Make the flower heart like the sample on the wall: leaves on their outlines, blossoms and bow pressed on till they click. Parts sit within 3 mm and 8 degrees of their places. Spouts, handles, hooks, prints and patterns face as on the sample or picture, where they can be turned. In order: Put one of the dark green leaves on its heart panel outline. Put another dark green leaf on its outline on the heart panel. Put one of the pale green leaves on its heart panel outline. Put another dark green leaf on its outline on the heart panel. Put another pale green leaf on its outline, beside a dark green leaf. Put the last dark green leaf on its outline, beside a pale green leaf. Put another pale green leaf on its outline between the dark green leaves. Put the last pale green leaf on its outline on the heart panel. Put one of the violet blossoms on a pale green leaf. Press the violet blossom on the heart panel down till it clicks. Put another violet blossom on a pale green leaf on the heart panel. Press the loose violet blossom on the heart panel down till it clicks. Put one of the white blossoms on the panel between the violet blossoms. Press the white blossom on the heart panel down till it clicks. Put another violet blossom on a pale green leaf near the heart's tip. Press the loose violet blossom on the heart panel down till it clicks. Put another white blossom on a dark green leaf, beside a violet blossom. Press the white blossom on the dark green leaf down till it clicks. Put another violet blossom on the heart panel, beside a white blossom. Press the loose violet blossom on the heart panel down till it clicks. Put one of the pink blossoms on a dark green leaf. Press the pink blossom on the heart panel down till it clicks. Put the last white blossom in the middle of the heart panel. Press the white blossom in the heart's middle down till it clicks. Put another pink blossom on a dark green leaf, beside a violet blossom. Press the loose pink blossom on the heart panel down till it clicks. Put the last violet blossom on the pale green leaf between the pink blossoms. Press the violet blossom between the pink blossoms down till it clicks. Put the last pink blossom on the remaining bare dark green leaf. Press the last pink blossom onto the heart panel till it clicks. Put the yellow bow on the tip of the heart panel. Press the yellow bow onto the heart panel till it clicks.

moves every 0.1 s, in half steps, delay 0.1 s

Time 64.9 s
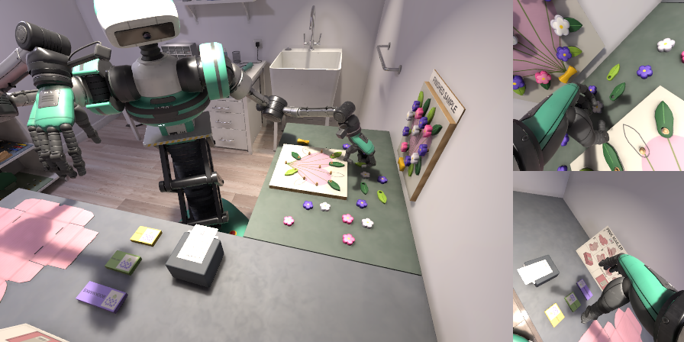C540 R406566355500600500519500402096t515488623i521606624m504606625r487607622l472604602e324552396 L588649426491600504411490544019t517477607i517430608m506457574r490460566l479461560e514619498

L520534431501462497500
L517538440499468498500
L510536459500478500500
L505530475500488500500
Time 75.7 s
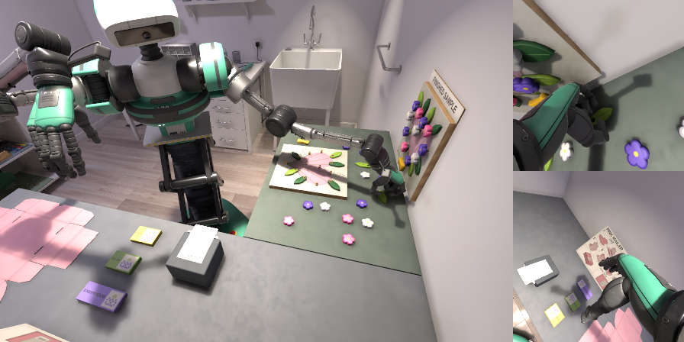C540 R406566355501600500519500402096t515488623i521606624m504606625r487607622l472604602e324552396 L605660399491600501401491507018t517476606i517430608m507456574r490460566l479461559e517610453

L500502500
hold
hold
hold
L499502504
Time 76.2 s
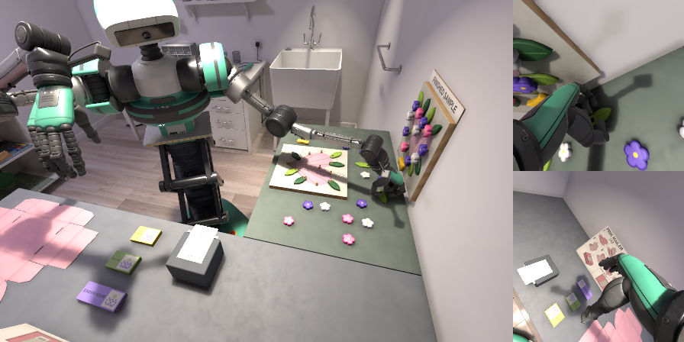C540 R406566355501600500519500402096t515488623i521606624m504606625r487607622l472604602e324552396 L605660399491600501401491508018t517476606i517430608m507456574r490460566l479461559e517610452

L501506508500502500500
L501510508
L501510504500502500500t500498500i500503500
L500512500t500495500i500505500
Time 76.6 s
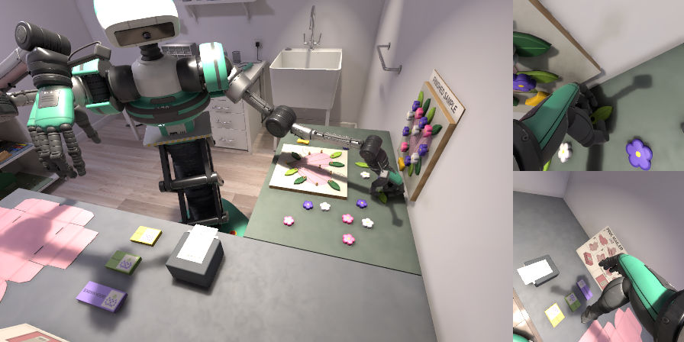C540 R406566355501600500519500402096t515488623i521606624m504606625r487607622l472604602e324552396 L606662400491600501401491508018t517476606i517430608m507456574r490460566l479461559e517611453

L499512498
Li500505500
Li500505500
Li501505500
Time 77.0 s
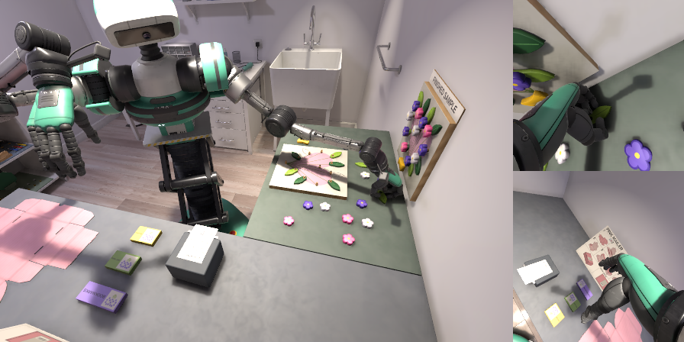C540 R406566355501600500519500402096t515488623i521606624m504606625r487607622l472604602e324552396 L606663400491600501401491509011t517472606i517435608m507456574r490460566l479461559e517610453

Lt500498501i500499500
Lt501497501
Lt501496501
hold
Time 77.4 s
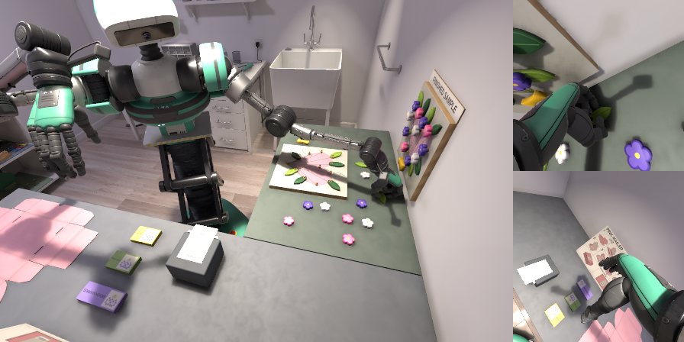C540 R406566355501600500519500402096t515488623i521606624m504606625r487607622l472604602e324552396 L606663400491600501401491509009t517469606i518435608m507456574r490460566l479461559e517610453

Lt500497501
Lt500498501
L501506502t500498501
hold
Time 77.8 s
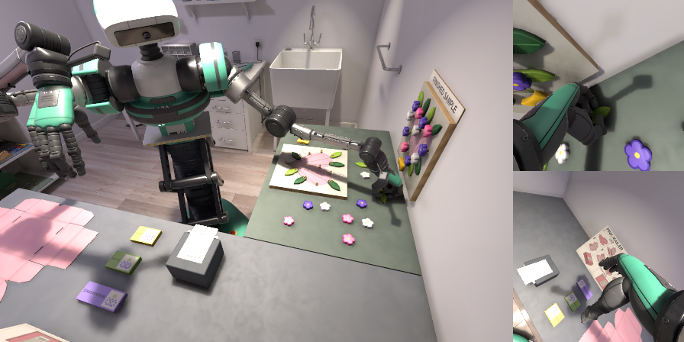C540 R406566355501600500519500402096t515488623i521606624m504606625r487607622l472604602e324552396 L606663400492600501401492509006t517466606i518434608m507456574r490460566l479461559e517610453

Lt500499501
hold
Lt500499501
Lt500502501i500503499
Lt501500499i501505498m500500498r500500498l500500498
Lt500500499m500500497r500500497
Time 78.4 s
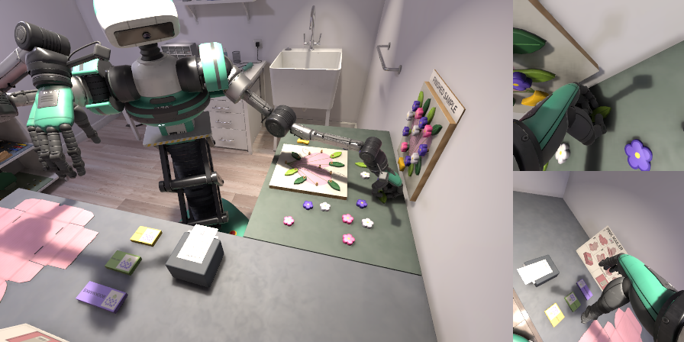C540 R406566355501600500519500402096t515488623i521606624m504606625r487607622l472604602e324552396 L606663400492600501401492509004t518464605i517435608m507456574r490460566l479461559e517610453

L498504501m500500497l501500497
L497494503500498500500t500499500i500503499m500500497r500500497
L494484506500492500500t500499501m500500497r500500497l501499498
L485470513500482500500t500498500i500503499m500500497l500500498
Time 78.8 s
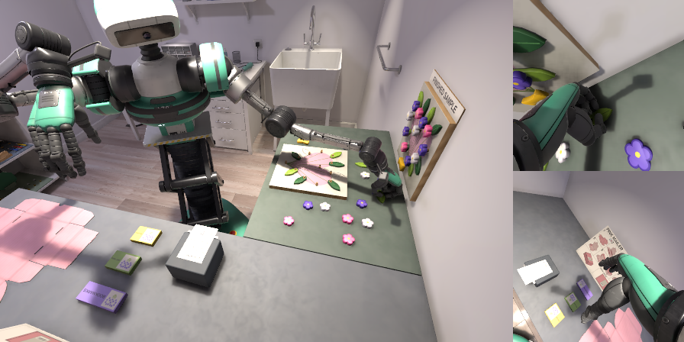C540 R406566355500600500519500402096t515488623i521606624m504606625r487607622l472604602e324552396 L605663400492600501401491508001t518464604i518439606m507456570r490460562l479461556e517611454

L476460522501472502500t500497499i500503499m500500497r500500497l500500498
L476462522501472502500t500499502i500502502m500500506r500500505l500501504
L485478513t500499502i500502502
L496494506502496499500t500499502i500503502
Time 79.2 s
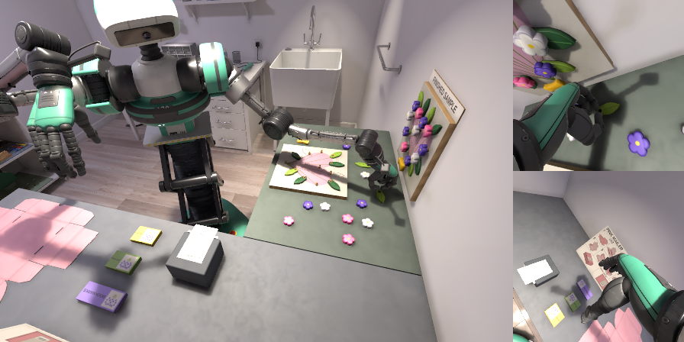C540 R406566355501600500519500402096t515488623i521606624m504606625r487607622l472604602e324552396 L601656404491600499401491491000t518462605i518442607m507457570r490460562l479461557e515615456

Li501504501
L502500499t500497500i501505500
Lt500496500i501505500
hold
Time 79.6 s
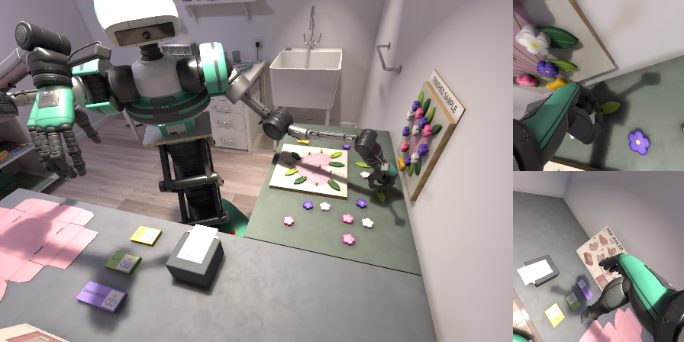C540 R406566355500600500519500402096t515488623i521606624m504606625r487607622l472604602e324552396 L601656404491600499401491490000t518461606i519446608m507456574r490460566l479461559e515615456

Lt500500499i500502499
L500494500500502500500t500503500i500498499
L501486497499504498500t500510500i499491499
L506482494499512496500t499512499i498484500
L511484488500522494500t499514501i497484500
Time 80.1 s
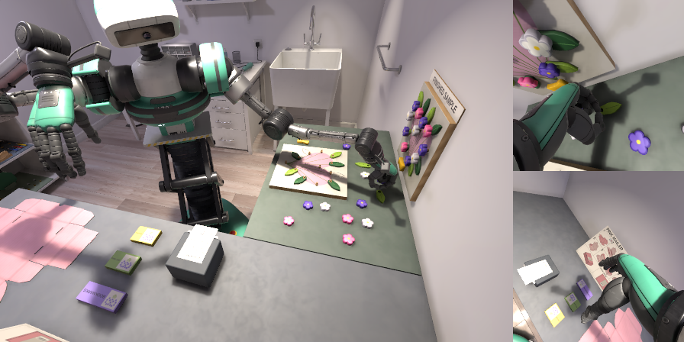C540 R406566355500600500519500402096t515488623i521606624m504606625r487607622l472604602e324552396 L601654404492600499401492492000t518462607i519445608m507456574r490460566l479461559e515615456

L512500486500530494500t499510502i498490500
L512522486498530492500t500506500
L510534491498524494500
L504532494499514496500
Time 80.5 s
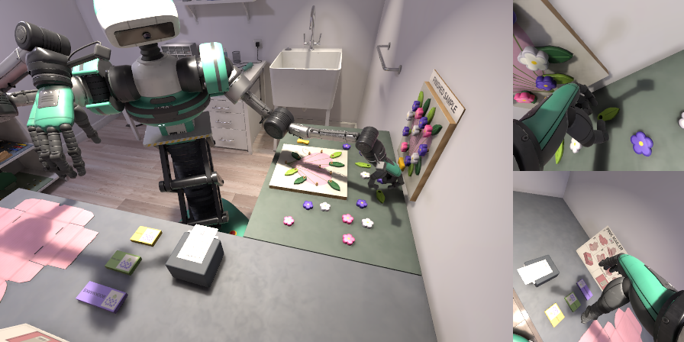C540 R406566355501600500519500402096t515488623i521606624m504606625r487607622l472604602e324552396 L604655401496600501401496510018t517476608i517430608m507456574r490460566l479461559e516615458

L501522497499508498500
L499514498
L500506500
L500504500
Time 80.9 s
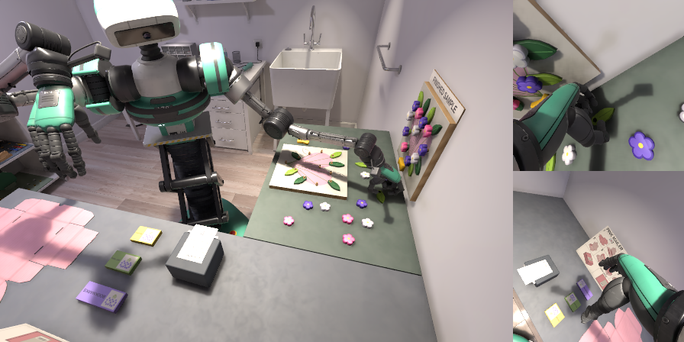C540 R406566355501600500519500402096t515488623i521606624m504606625r487607622l472604602e324552396 L605660400498600501402498518019t517477606i517430608m507456574r490460566l479461559e515616459

L500502500
hold
hold
L500508500
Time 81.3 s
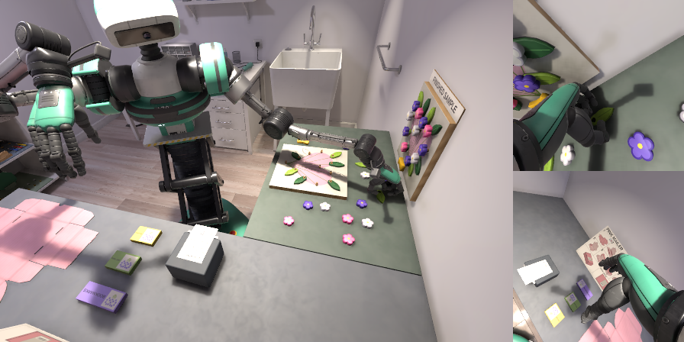C540 R406566355501600500519500402096t515488623i521606624m504606625r487607622l472604602e324552396 L604660400498600500402498518019t517477606i517430608m507456574r490460566l479461559e515616458

L499516503500498500500t500498500i501503499
L499518503t500495501i501505500
L500514500t500495500i501505500
L500508500i500505500
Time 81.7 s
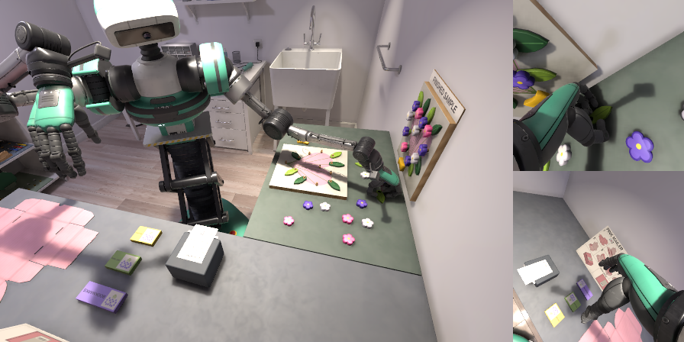C540 R406566355501600500519500402096t515488623i521606624m504606625r487607622l472604602e324552396 L604663400498600500401498517015t517474607i518433608m507456574r490460566l479461559e515616458

Lt500501500i500503500
Lt500501499i500502499
Lt500498499i501504498m500500497r500500498l500500498
Lt500495498i501505497r500500497
Lm500500497l501500497
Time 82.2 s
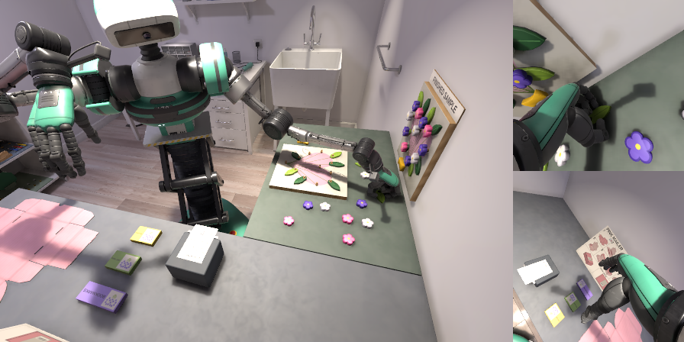C540 R406566355501600500519500402096t515488623i521606624m504606625r487607622l472604602e324552396 L604664400498600500401498517013t517474606i518436607m507456574r490460565l479461559e515616458

Lt501494498i501506498m500500497r500500497
Li501507498m500500497r500500497l501499497
Lm500500497
L499492503500498500500t500495498m500500497r500500497l500500498
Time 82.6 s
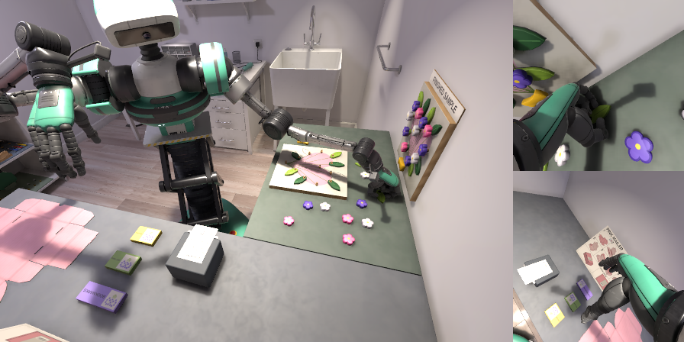C540 R406566355501600500519500402096t515488623i521606624m504606625r487607622l472604602e324552396 L604664400498600500401498517012t518472606i518435608m507456569r490460562l479461556e515616458

L494482506500494500500m500500497l500500498
L483470514500482500500t499496498i501506497m500500497r500499497l500500498
L472460524500472500500t499498499i501504498m500500497l500499498
L465452530500466500500l500499499
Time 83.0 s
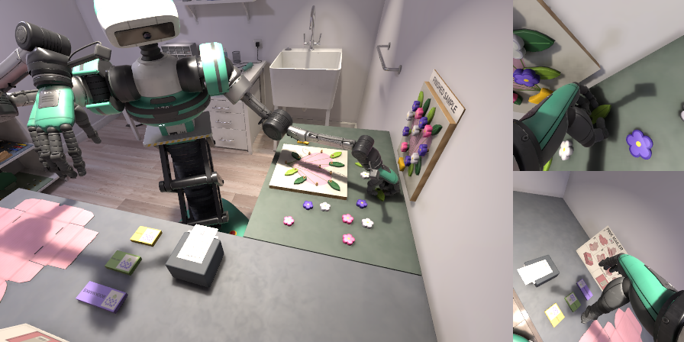C540 R406566355500600500519500402096t515488623i521606624m504606625r487607622l472604602e324552396 L603661402498600500401498511012t518472607i517435608m507456566r491460559l479460553e514618459

L462450533500464500500i501505498m500499500r499498500
L462456533503462501500t500497498l500499500
L464468531503462501500i501506498m500499500r499498499
L465482530503462501500t500496498i501507497m500500499l500499499
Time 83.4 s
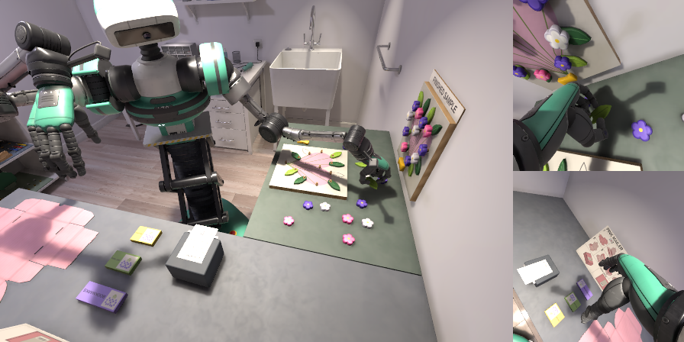C540 R406566355501600500519500402096t515488623i521606624m504606625r487607622l472604602e324552396 L596652407499600499401499490012t517472607i518435608m507456564r490458557l479459552e510622462

L464494531503462501500t500495498m500500498
L465498530503462501500r500500499
L467500527501462502500
L469500529501462502500t500495497
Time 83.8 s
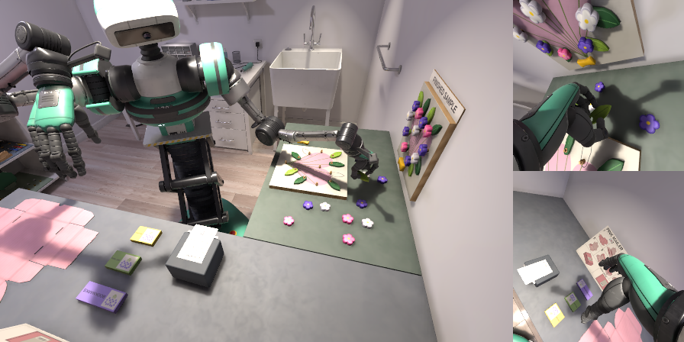C540 R406566355500600500519500402096t515488623i521606624m504606625r487607622l472604602e324552396 L588649414499600499408499460012t517472607i517435608m507455563r490457556l478458551e506625462

L469500527503462501500
L471500526503462501500
L472500524502462499500
L474500525502462499500
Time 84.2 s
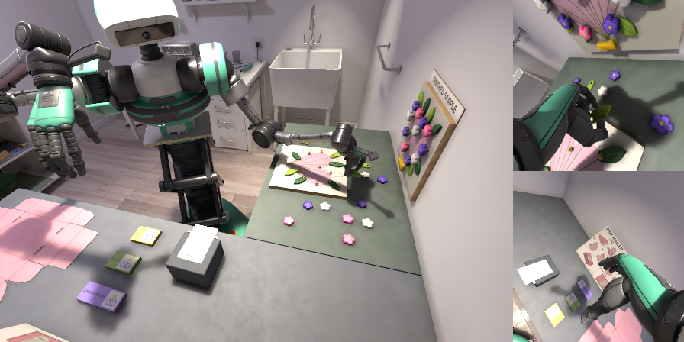C540 R406566355500600500519500402096t515488623i521606624m504606625r487607622l472604602e324552396 L581649419499600499422498437012t517472607i517435608m507455563r490457556l478458551e503627460

L476500522501462502500
L476498522501462502500e480502471
L478500522503462501500e470502459
L477500520503464501500t499496498i501506497e463498451
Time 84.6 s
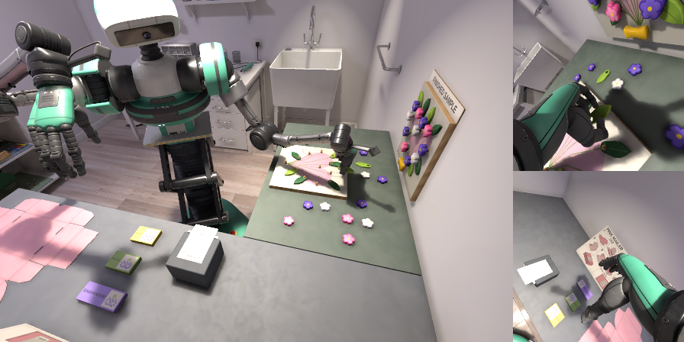C540 R406566355500600500519500402096t515488623i521606624m504606625r487607622l472604602e324552396 L576649424499600498443498418012t517472607i517435608m507455563r490457556l478458551e500628457

L479502519502466499500i501507497e463494449
L482506516500472500500t500495498e471494461
L487512512500480500500t500495497e482496476
L494518506503488501500t500496497i501506497e487498485
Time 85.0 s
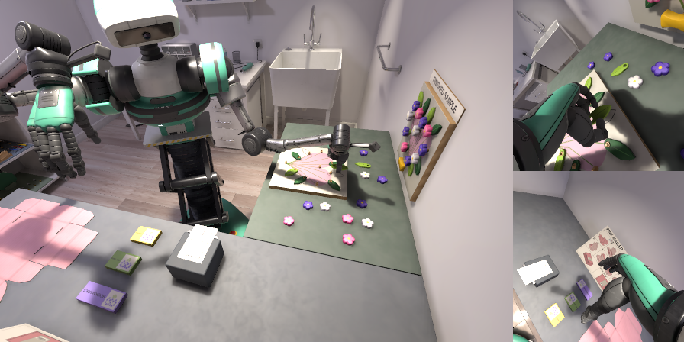C540 R406566355501600500519500402096t515488623i521606624m504606625r487607622l472604602e324552396 L572649428500600498464498407012t517472607i517435608m507455563r490457556l478458551e493627447

L497522503t500498498i501504498e488498489
L498518501t500499499m500500502r500500501l501501501e489500491
L500510500m500501503r500501502l501501502e489498491
L500506500
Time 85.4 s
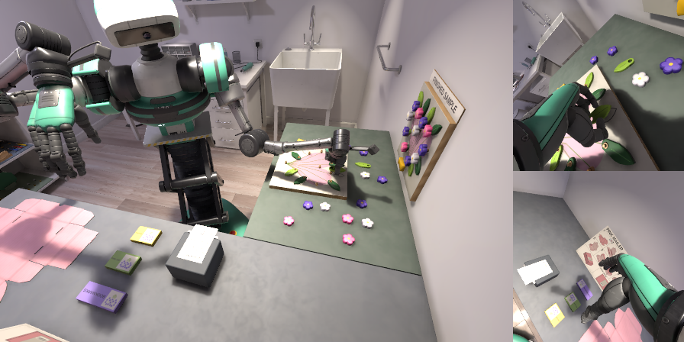C540 R406566355500600500519500402096t515488623i521606624m504606625r487607622l472604602e324552396 L571653429499600499470499405012t517472607i518435608m507455563r490457556l478458551e490627445

Lr500501502
L500502500
hold
hold
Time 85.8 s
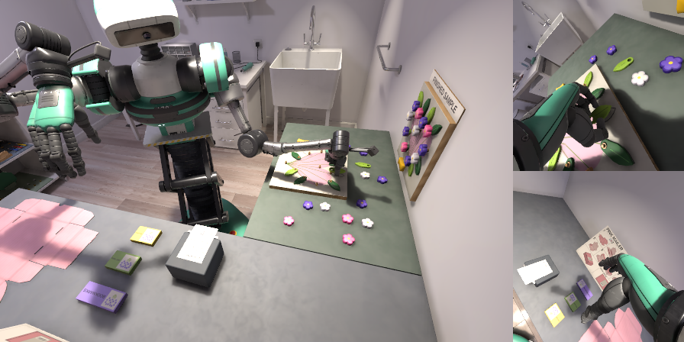C540 R406566355501600500519500402096t515488623i521606624m504606625r487607622l472604602e324552396 L571654429499600499469499405012t517473607i518435608m507456566r490458559l479459553e490627444

hold
L499500504487504500500
L500502506477506501500
L499508504482504502500
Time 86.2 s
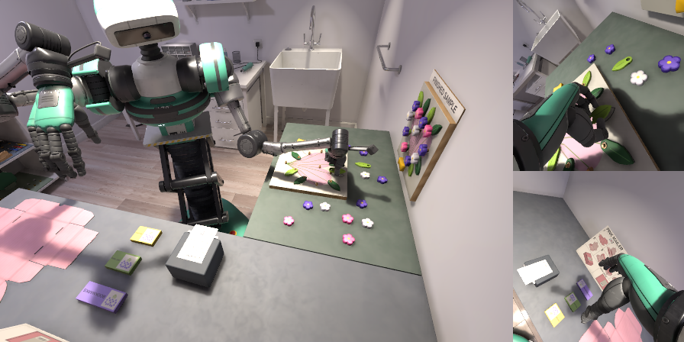C540 R406566355501600500519500402096t515488623i521606624m504606625r487607622l472604602e324552396 L571655430499600493468493406012t517473607i518435608m507456566r490459559l479459553e489627444

L499514503
L498514501
L498508501
hold
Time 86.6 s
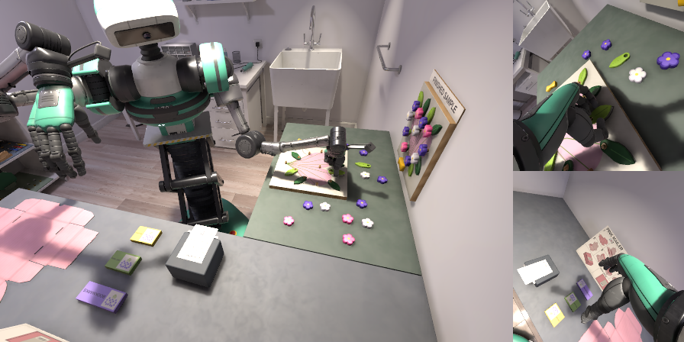C540 R406566355501600500519500402096t515488623i521606624m504606625r487607622l472604602e324552396 L571657430499599488467488406012t517473607i518435608m507456566r490459559l479459553e487629445

L499502498
L501502497
L502502499
L503502501
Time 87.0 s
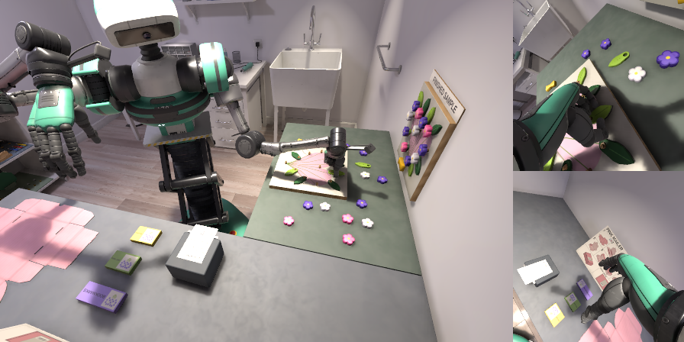C540 R406566355501600500519500402096t515488623i521606624m504606625r487607622l472604602e324552396 L571657429499599488467488406012t517473607i518435608m507456566r490459559l479459553e487629445

L501504502
L498504501
L498504501
L500502500
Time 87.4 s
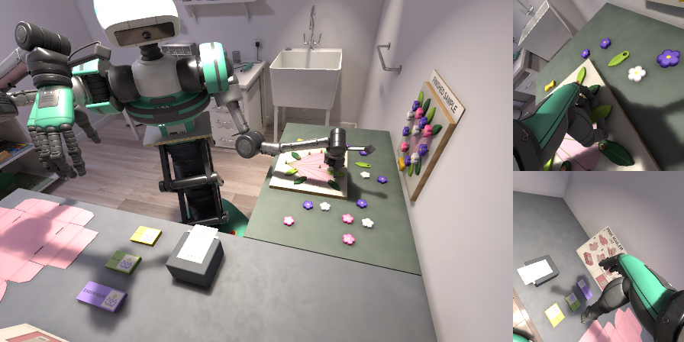C540 R406566355501600500519500402096t515488623i521606624m504606625r487607622l472604602e324552396 L571658430499599488467488406012t517473607i518435608m507456566r490459559l479459553e487629445

hold
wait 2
L500500500i500502499
L500502500t500501500i500501500
Li500499500
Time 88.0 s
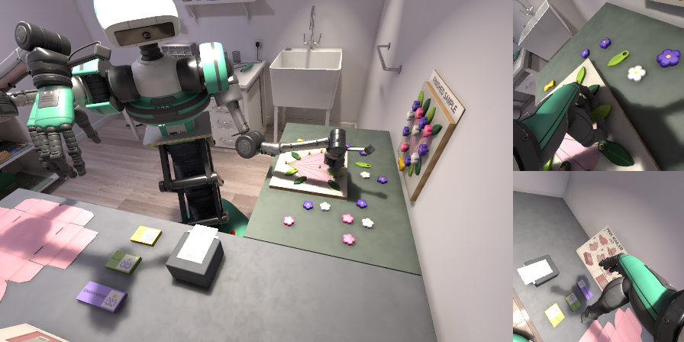C540 R406566355501600500519500402096t515488623i521606624m504606625r487607622l472604602e324552396 L571659430499599488467488406012t517473607i518435608m507456566r490459559l479459553e487629445

Lt500502500i500498500
Lt500503500i500497500
L500498500i500496500m500500501r500500501l500500501
L500490500m500500505r500501503l500500502
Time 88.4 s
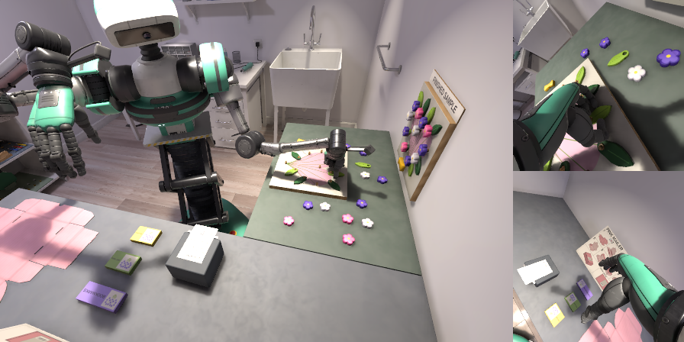C540 R406566355501600500519500402096t515488623i521606624m504606625r487607622l472604602e324552396 L571659430499599488467488406015t517475607i518434608m507456566r490459559l479459553e487629445

L503480501t499501500i499497500m500500506r500502503l500500503
L513470506500502500500m500500506r500502504l500500503
L528462514500504500500
L556462524502504499500m499500502r500500502l500500502e539472483
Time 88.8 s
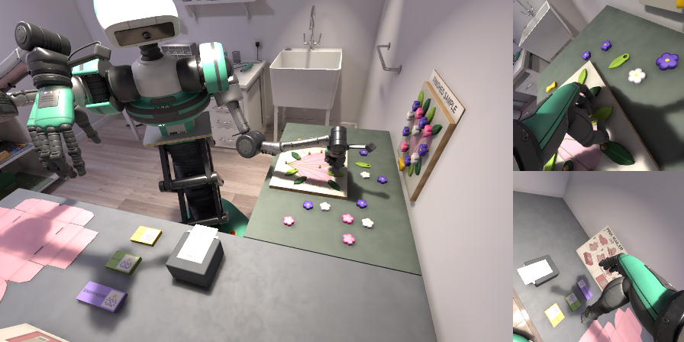C540 R406566355501600500519500402096t515488623i521606624m504606625r487607622l472604602e324552396 L572655430499599488466488407019t517476607i517430608m507456572r490460562l478459556e488628445

L581470535503506501500r500500502e550456472
L596492543503508501500m500500501e561454489
L599514546503508501500r500499502l500501501
L594530544504506499500l501502502
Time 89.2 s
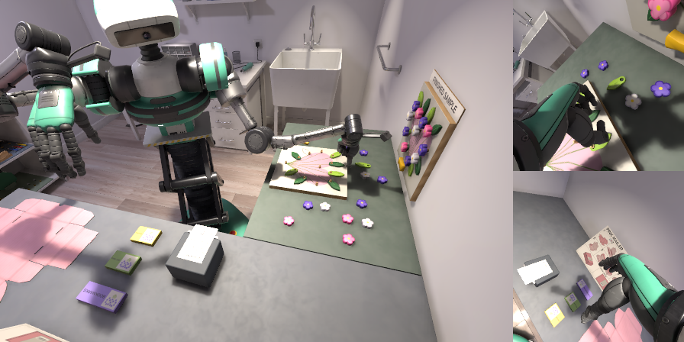C540 R406566355501600500519500402096t515488623i521606624m504606625r487607622l472604602e324552396 L586650437497599490462489408019t516477607i517430608m506456573r490461565l478459558e498621442

L582538539502506499500
L557536526
L532528515501504497500
L514520506
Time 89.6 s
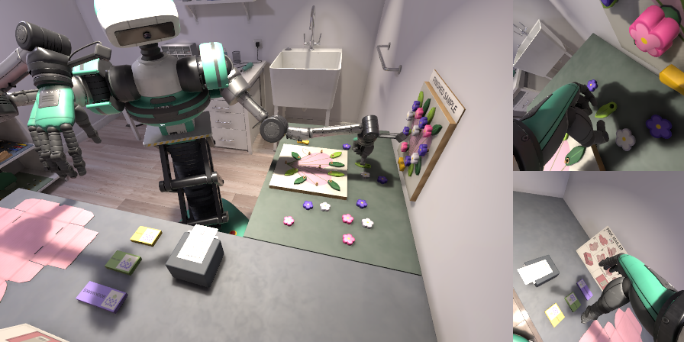C540 R406566355501600500519500402096t515488623i521606624m504606625r487607622l472604602e324552396 L603657445495600492459490409019t516477607i517430608m507456574r490460566l479461560e511613448

L505512503
L500508500
hold
hold
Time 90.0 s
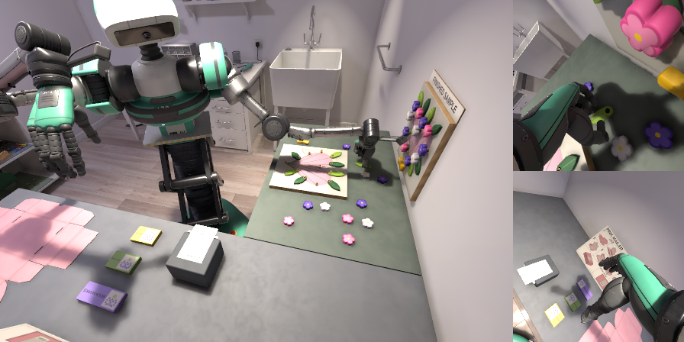C540 R406566355501600500519500402096t515488623i521606624m504606625r487607622l472604602e324552396 L605660446497600492458491410019t516477607i517430608m507456574r490460566l479461560e512613449

hold
L499510503
L497518505t501497500i501503500
L497520503t501495499i501505500
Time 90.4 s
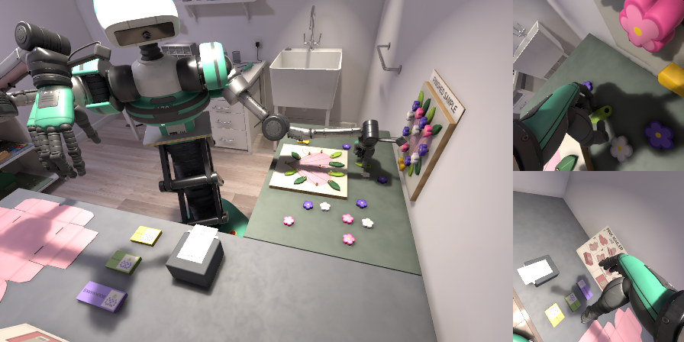C540 R406566355501600500519500402096t515488623i521606624m504606625r487607622l472604602e324552396 L605661446497600492458492410019t516477607i517430608m507456574r490460566l479461560e512613449

L498514501
L500508500i500505500
Lt500498500i500505500
L500502500t500503500i500501500
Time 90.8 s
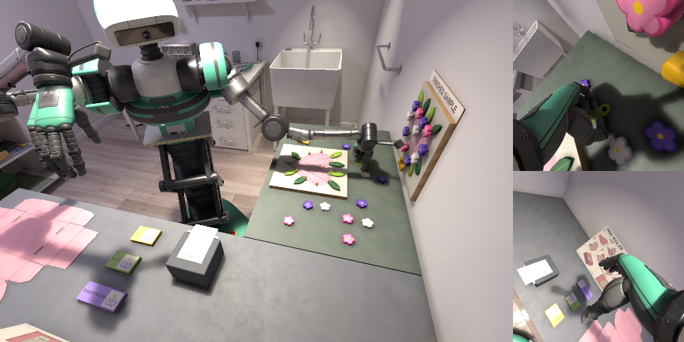C540 R406566355501600500519500402096t515488623i521606624m504606625r487607622l472604602e324552396 L605664447497600492458492410012t517473606i518435608m507456574r490460566l479461560e512614450

Lt500500499i500502499m500500499r500500499l500500499
Lt500497498i501504497m500500497r500500497l500500497
Lt500495499i501505498l501500497
Lm500500497r500500497
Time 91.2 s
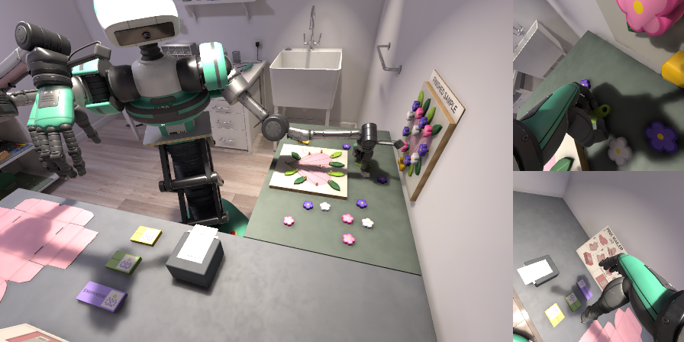C540 R406566355501600500519500402096t515488623i521606624m504606625r487607622l472604602e324552396 L605664447497600492458492410012t517473606i518435607m507456572r490460565l479461558e512614450

Lt500495499i501507498m500500497r500500497l501499497
L498500501t500495498m500500497
L493494504498502501500m500500497r500500497
L483484507500506500500m500500497r500500497l500500498
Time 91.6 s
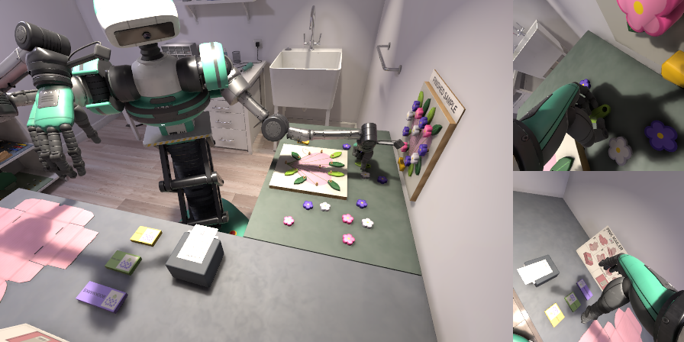C540 R406566355501600500519500402096t515488623i521606624m504606625r487607622l472604602e324552396 L604664447497600492458491410012t517473607i518435608m507456568r490460561l479460555e512614450

L460470519500516500500
L434460530500526500500m500500497r500499497l500500498
L416450539500532500500
L409446544500536500500
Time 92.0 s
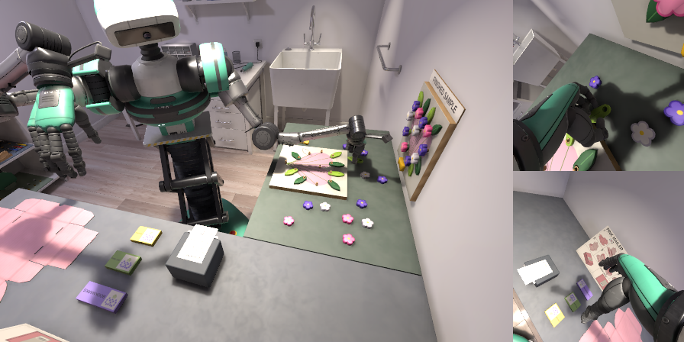C540 R406566355500600500519500402096t515488623i521606624m504606625r487607622l472604602e324552396 L594657451496600492446491416012t517472607i518435608m507456565r490460558l479460553e502623450

L405452545501538502500m500499498r499499498l500499499
L405464543501538502500
L407478543501536502500
L407492543501536502500
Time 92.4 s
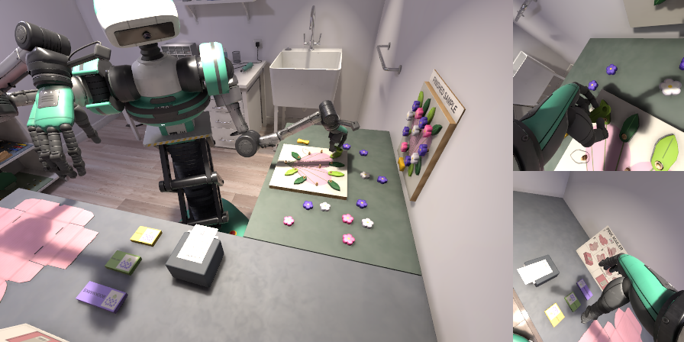C540 R406566355500600500519500402096t515488623i521606624m504606625r487607622l472604602e324552396 L574648459494600494426492434012t517472607i518435608m507455563r490458556l479459552e484635456

L407498543501536502500r500498499l500499499e416532565
L412500541498534501500e425530595
L427506534498528501500e437520600
L445514524501522502500e449508584
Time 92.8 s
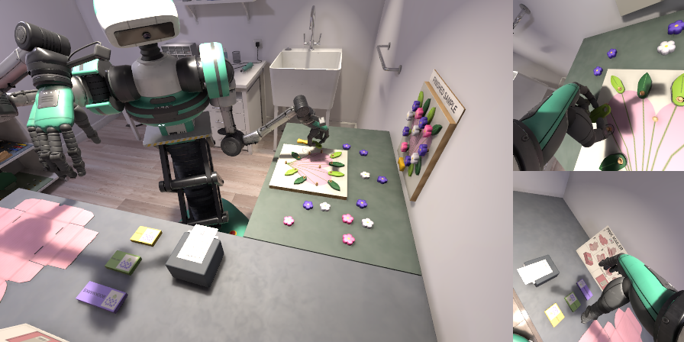C540 R406566355500600500519500402096t515488623i521606624m504606625r487607622l472604602e324552396 L556648467493600496412492454012t517472607i518435608m507455563r490457556l478458551e467641469

L468520512501514502500e464500558
L487524506e481500538
L496520501e491500526
L500514500e499500523
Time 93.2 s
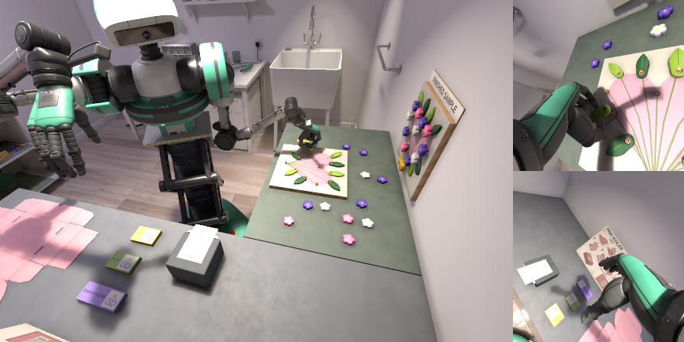C540 R406566355501600500519500402096t515488623i521606624m504606625r487607622l472604602e324552396 L550652469492600497408492462012t517472607i518435608m507455563r490457556l478458551e459642482

L500506500e503498522
L501502502e504498520
Le504500511
hold
